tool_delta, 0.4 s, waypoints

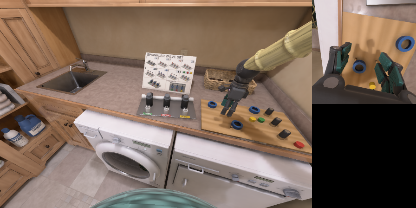R 397 432 473, 0 100 0, 42 0 91, 70. Base. Camera 558, 0 65 76, 100 0 0

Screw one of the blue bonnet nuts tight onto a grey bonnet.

R412506552500500475500 B500500500
